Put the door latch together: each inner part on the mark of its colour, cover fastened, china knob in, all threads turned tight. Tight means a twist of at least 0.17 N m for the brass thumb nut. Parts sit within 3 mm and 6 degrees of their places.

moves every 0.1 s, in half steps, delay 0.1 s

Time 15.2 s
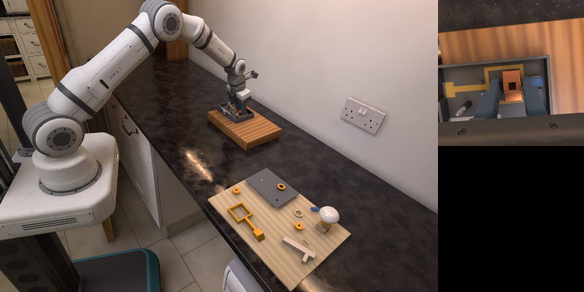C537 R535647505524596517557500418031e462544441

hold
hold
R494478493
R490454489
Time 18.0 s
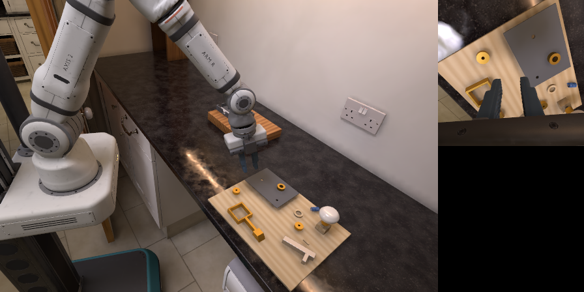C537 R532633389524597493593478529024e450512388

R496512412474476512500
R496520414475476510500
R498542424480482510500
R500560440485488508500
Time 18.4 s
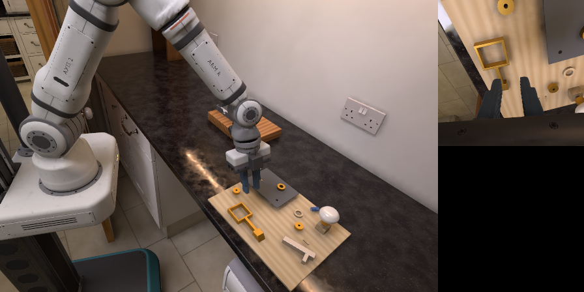C537 R531636370519596480588493547024e454514384

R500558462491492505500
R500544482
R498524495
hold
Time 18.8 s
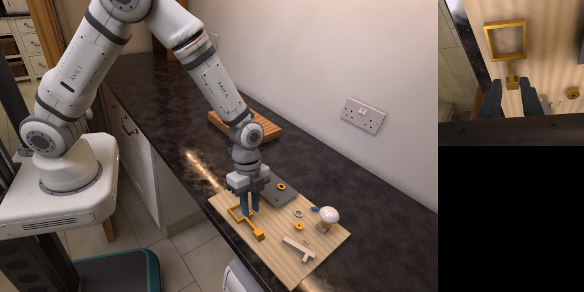C537 R531647361516595474585500553024e462520381

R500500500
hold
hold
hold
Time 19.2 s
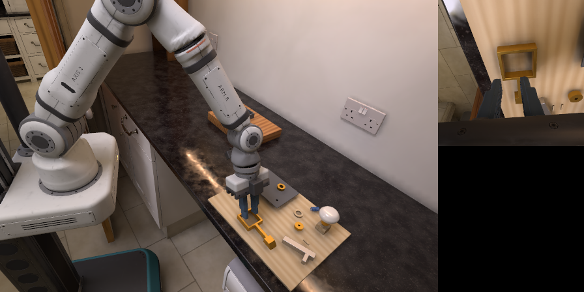C537 R531649361516595474585500553024e462520381

hold
R514498489
R530498479500498500500
R541500471
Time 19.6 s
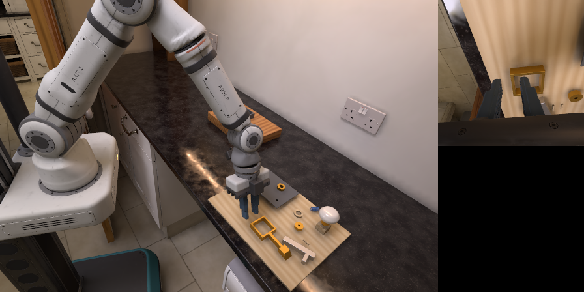C537 R532648360516595474585500553024e463521380

R543502470498498499500
R537500473
R526500482498498499500
R513498491
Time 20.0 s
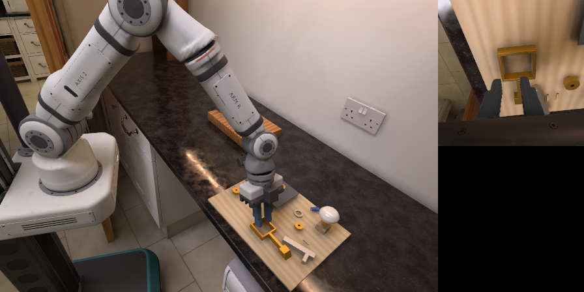C537 R540649354517595474584501554024e467525377

hold
hold
R511500492501500498491
R520500485
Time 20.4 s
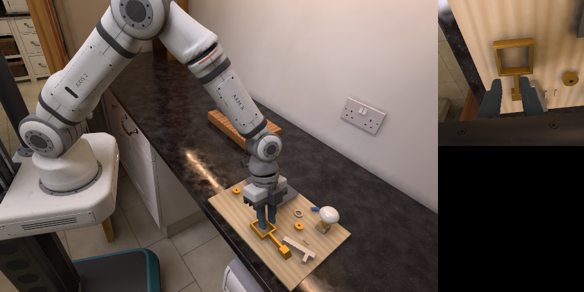C537 R542648353517595473584501555024e468525377

R522500482
R516498485498500499500
R508498493
hold
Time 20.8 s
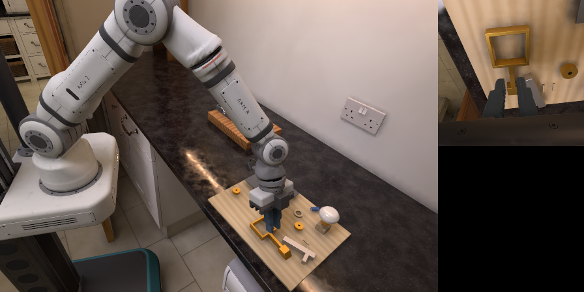C537 R545648350518595473584500555015e470527375

hold
hold
hold
R504516497
R506530492
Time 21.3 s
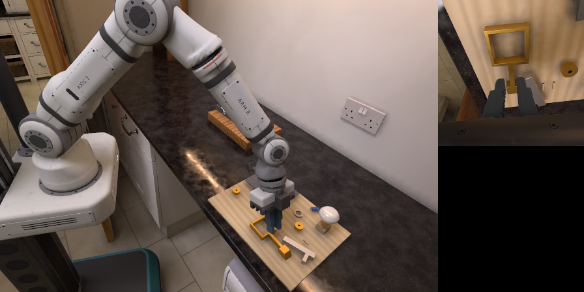C537 R546649349518595473584500555015e470527375

R507536490
R504528491
R502522492
R503518493
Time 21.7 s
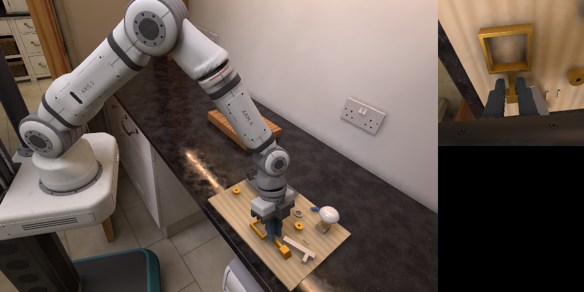C537 R547655348518595473584500555015e473531374

hold
R500504500
hold
R500500500500500500485
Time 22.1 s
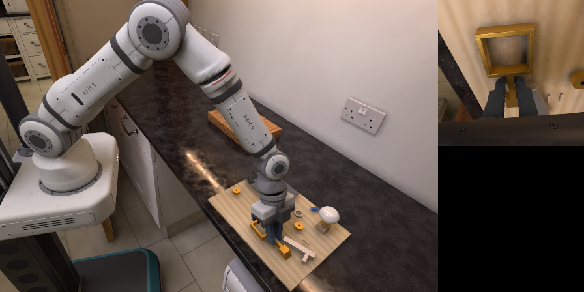C537 R547657347518595473584500555015e475533373

hold
hold
hold
hold
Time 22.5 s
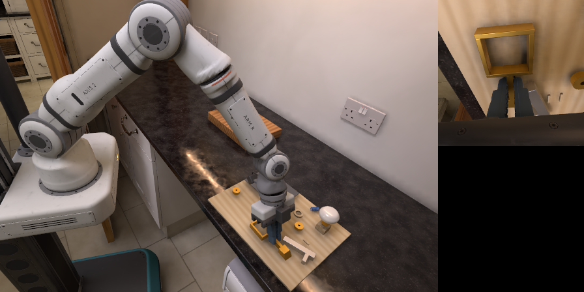C537 R547658347518595473584500555007e475533373

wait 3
R499474502
R498446504
R499422506
R498412510
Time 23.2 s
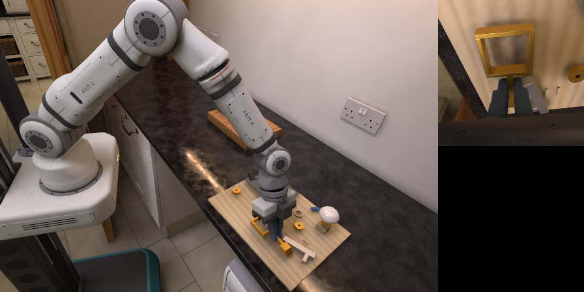C537 R547652347518595473584500555007e472530374

R498410523504506497500
R495416542510516494500
R493444572519532487500
R490472595528546482500
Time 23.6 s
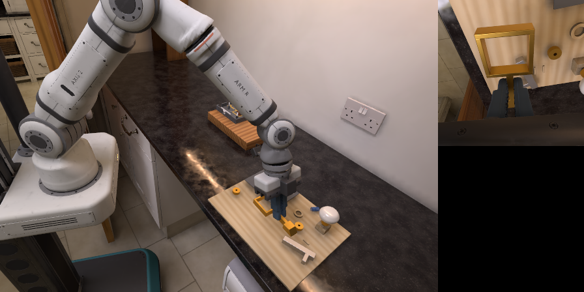C537 R547635352519595475586496550007e463521377

R491488608533554482500
R491490613535556483500
R488492614535556486500
R488494614535556488500
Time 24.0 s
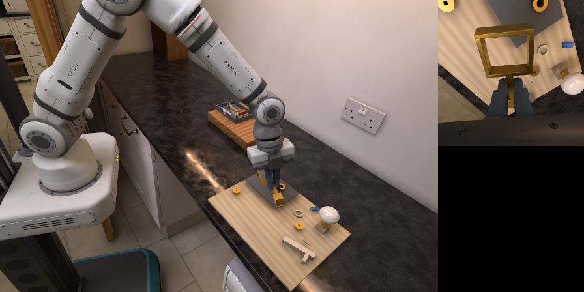C537 R545630374524596488596477513007e457517383

R489494612536556490500
R489496612534556494500
R489496612533556496500
R486498613529556499500
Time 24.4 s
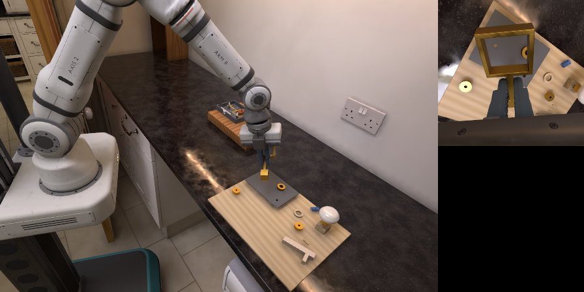C537 R543629397529596500591472468007e454515390

R485498610528554502500
R485498610526554506500
R488498609526554506500
R488498609526554506500
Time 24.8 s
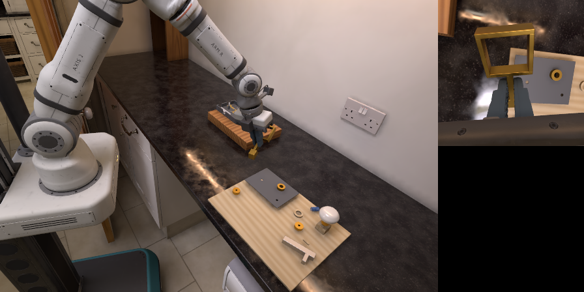C537 R540629421530595507570483430007e452515398

R488498609525554508500
R486500609524554509500
R485500610523556511500
R485498610523556513500
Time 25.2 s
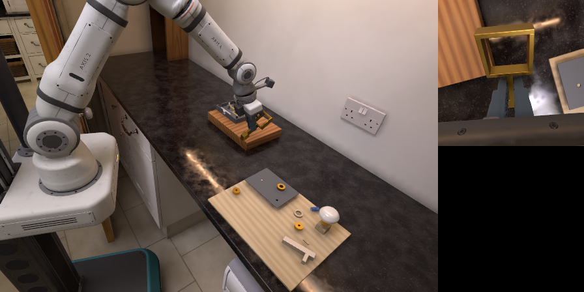C537 R538629444529595512538501407007e453517407

R484500608523554517500
R484502608521554521500
R484504608518556526500
R482504609516558532500
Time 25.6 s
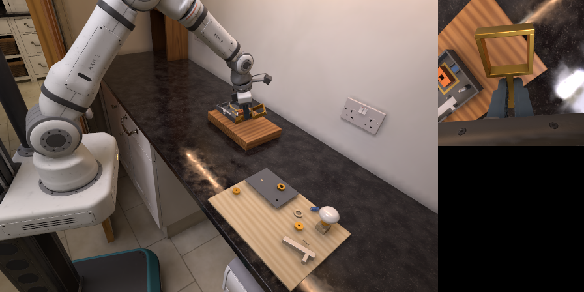C537 R535629467523596517497518402007e455522417

R480506608514558535500
R480506608511556538500
R480506608508556539500
R481506606505556540500
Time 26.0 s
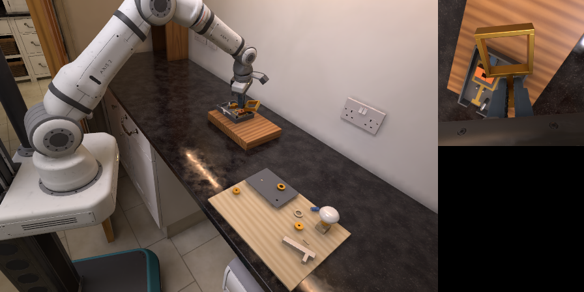C537 R531631490506598520453520414007e460532429

R481510600502552538500
R484516590500544533500
R490526564501528521500
R494528535503512508500
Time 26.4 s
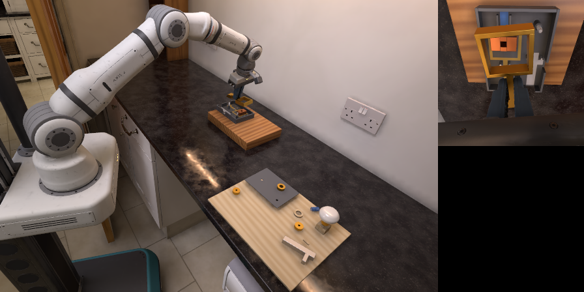C537 R528633511487597522422504438007e467549441

R498518513
R500506504500500500500
hold
hold
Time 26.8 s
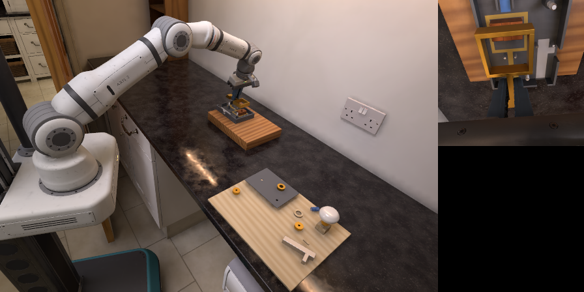C537 R527637516484596524418501442007e468555444

hold
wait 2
R498508499496502498500
R496518498495502497500
R496524498495500497500
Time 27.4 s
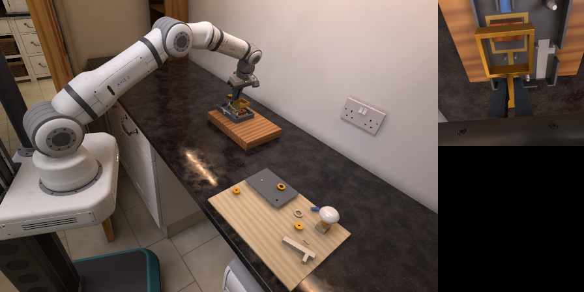C537 R527638516485596523418501443007e468556444

R501520498
R501518498
R500518500
R498520499
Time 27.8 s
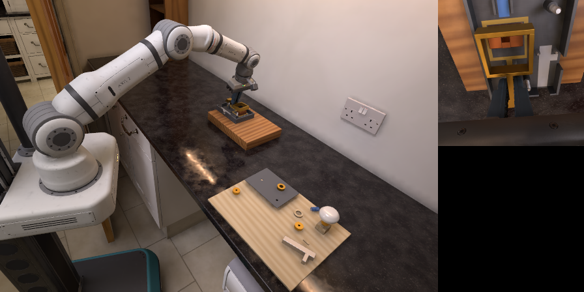C537 R527643516486597521418500443007e468558445

R500518500
R501512498
hold
hold
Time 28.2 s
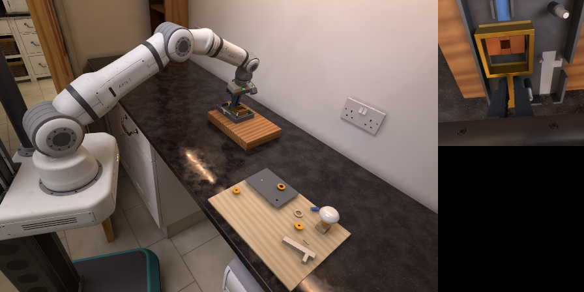C537 R527647516486597521418500443007e469559446

R498498499
R498500499500500500510
R500500500500500500505
R500500500
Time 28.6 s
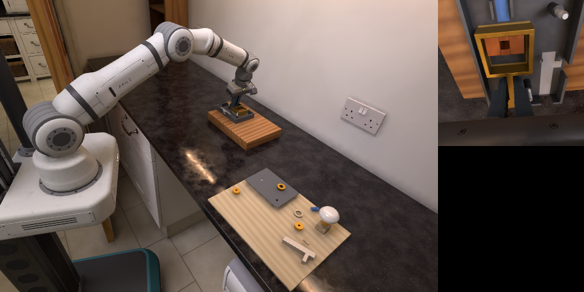C537 R527647516486597521418500443008e469559446

hold
hold
hold
hold
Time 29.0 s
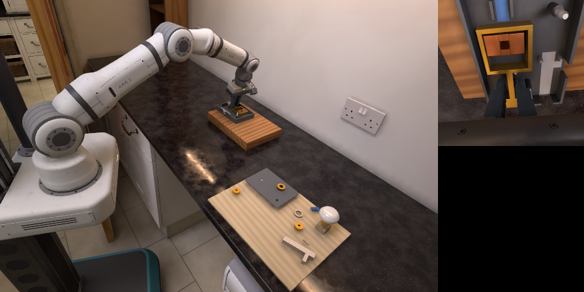C537 R527647516486597521418500443012e469559446

R503476495
R506452487501500498500
R514438471500498496500
R522442453500496491500
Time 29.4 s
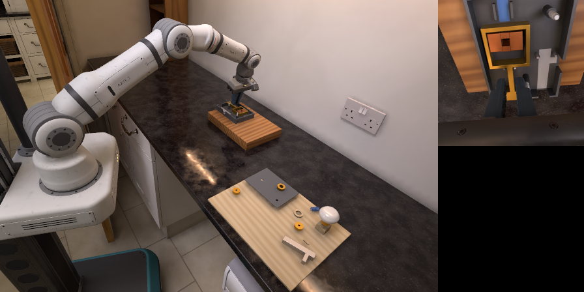C537 R528641514486597521418501443012e469556444

R534460432500492480500
R542480416499488471518
R545490406498484466500
R547492405497484465500
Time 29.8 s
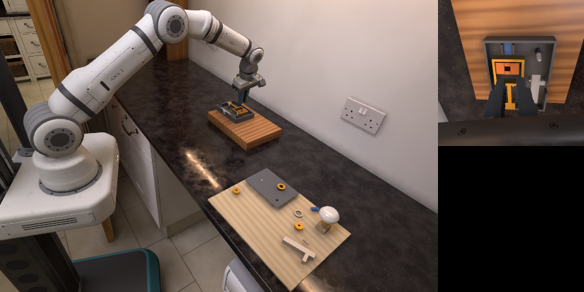C537 R535634499501598520423513437018e466544436

R547492401496484467500
R548492399494484471500
R548492399492484474500
R547494401491484476500
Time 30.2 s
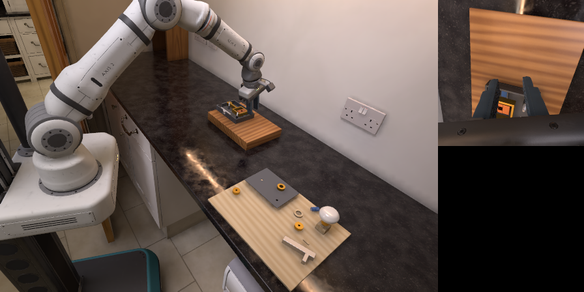C537 R545632478521596519436528428030e463533425

R545496400491484482500
R544496399489484486500
R544498397487484490500
R544500399488484492500
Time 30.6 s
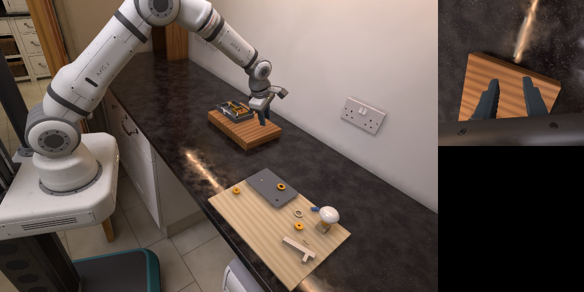C537 R554631457531594515449529419030e464528416

R542500398487484494500
R542500398486484496500
R542500398487484498500
R542502398488484501500
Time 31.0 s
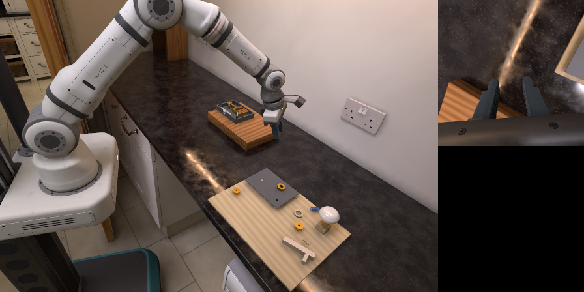C537 R563631435532594510460523411030e467528407

R542502398488482503500
R539504399488482507500
R537504398488482512500
R539506399490482515500
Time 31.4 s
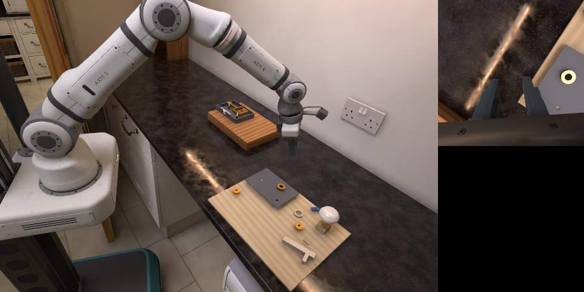C537 R571632414527596506472514405030e473531398

R537508398491482520500
R535510399490482522500
R536518402492482523500
R533528407493482523500
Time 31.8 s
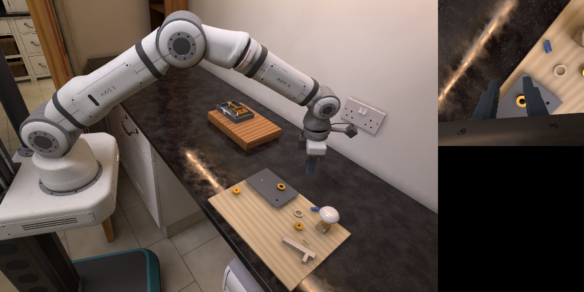C537 R579634392513599503484505401030e483542389

R528548422494486517500
R521562441497492512500
R512560466497496505500
R506546483499498502500
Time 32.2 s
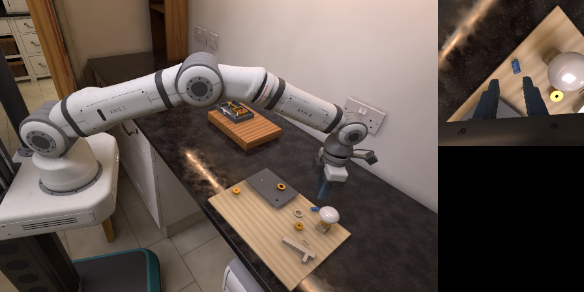C537 R584644377500600501492501400030e493560382

R503524495
hold
hold
hold
hold
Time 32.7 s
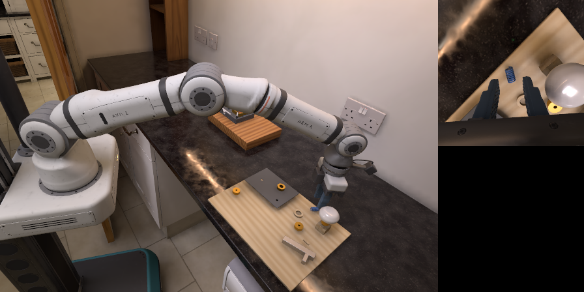C537 R585649376500600500493500400030e495565380

hold
R499508502499492502500
R499516502499486502500
R499528502500484500500
R497532501501488498500
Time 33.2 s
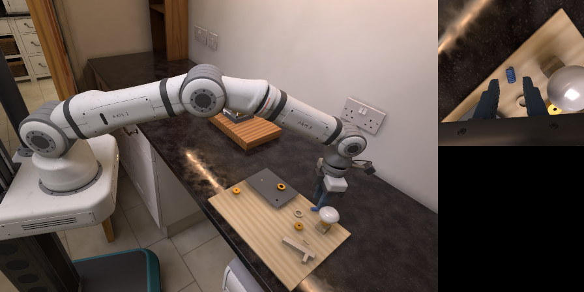C537 R585651376499600500498500400030e495566381

R497532501500492500500
R500528500
R500518500
hold
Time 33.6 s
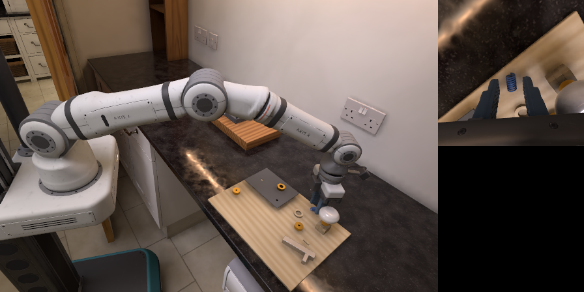C537 R584657376500600500504500400030e496569381

hold
R500498500500500500470
hold
hold
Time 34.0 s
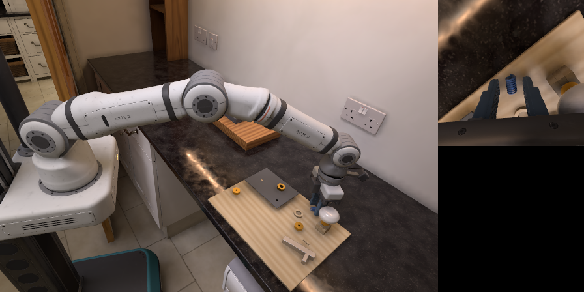C537 R584658376500600500504500400030e496569381

hold
hold
hold
hold
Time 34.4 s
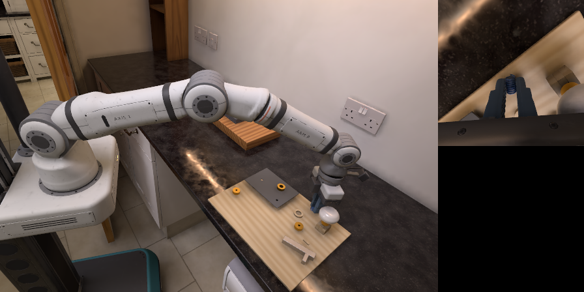C537 R584658376500600500504500400013e496569381

hold
R499474502
R499448502
R497422505
R495416511501502498500
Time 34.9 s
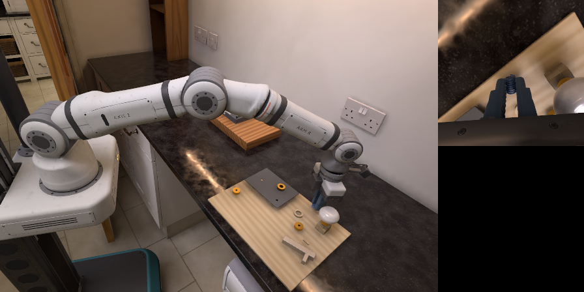C537 R584653376500600500504500400013e496567381

R491412524500504496500
R486420540502508492500
R479440563503514484500
R475464581507520477500
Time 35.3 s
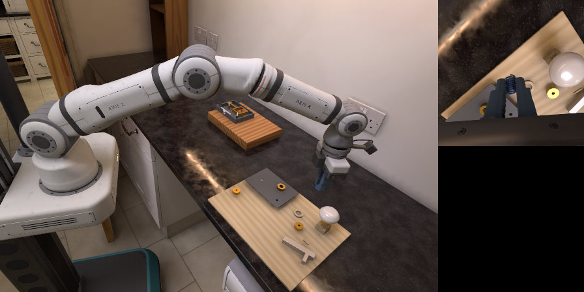C537 R583636381503600500501500400013e490554383

R471480595508522475500
R469486598510524474500
R468490600511524477500
R465492601513524482500
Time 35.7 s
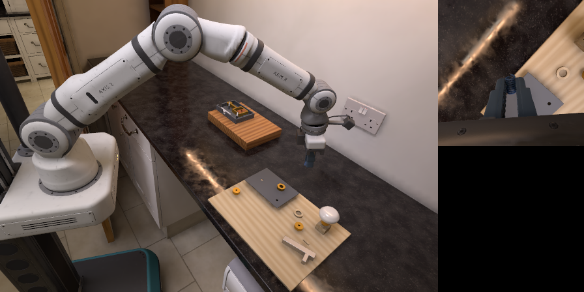C537 R577630400521598503486506401013e479537391

R465494603513522486500
R465496603513522491500
R463496602514522498500
R461498601514522502500
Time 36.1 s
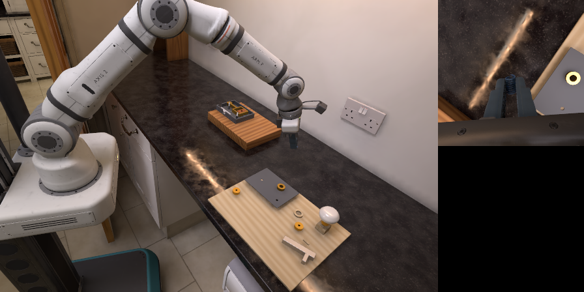C537 R570629422533594507471517406013e471529400

R461500601514522504500
R462500604514520504500
R460500603513520506500
R461500601511522510500
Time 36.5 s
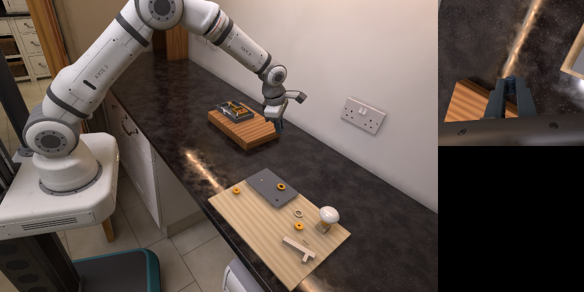C537 R562629443532594511456525414013e467528409

R459502600509524513500
R459504600506524516500
R457508599500522520500
R456508597498522523500
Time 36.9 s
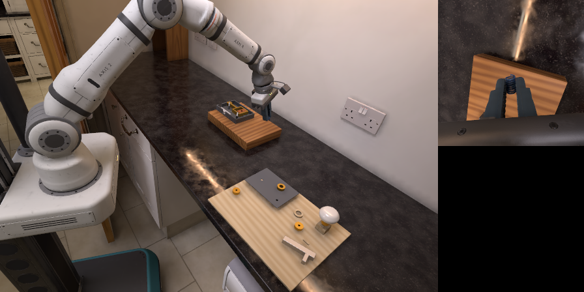C537 R554629465526596512440526425013e465531419

R457510595494524526500
R458510593492524527500
R461520588491522524500
R464530576491518520500
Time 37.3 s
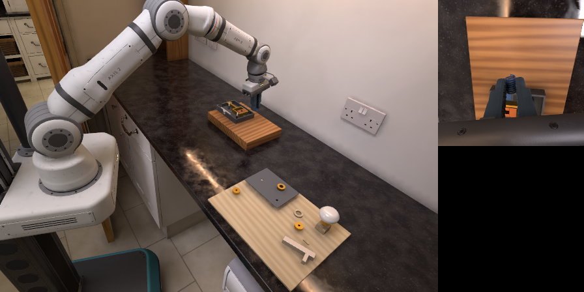C537 R545631485510599505424511436013e467542432

R476534551495510511500
R487532527500504504500
R495520511501502503500
hold
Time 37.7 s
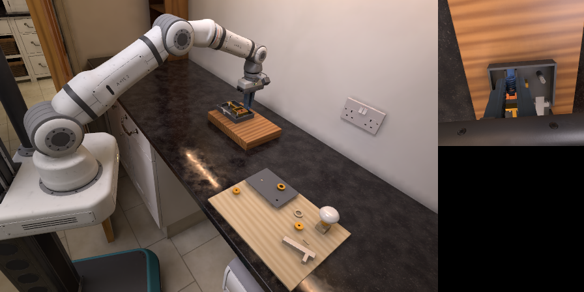C537 R540638497500600500418501442013e470553441

R499502502
hold
hold
hold
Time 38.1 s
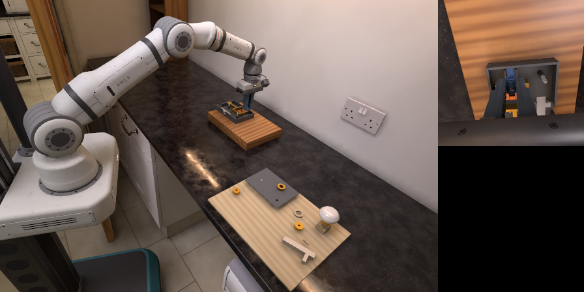C537 R540639497500600500418500443013e470555441

R500512500
R500524500
R500530500
R500526500
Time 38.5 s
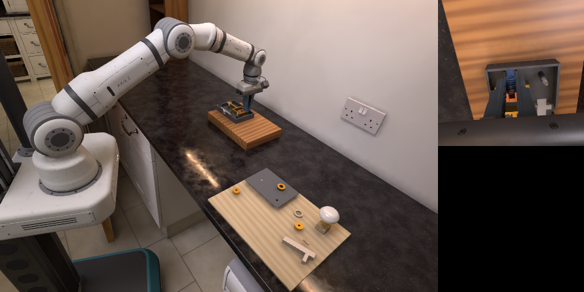C537 R540641497500600500418500443013e470556442

R500524500
R500520500
R500514500
hold
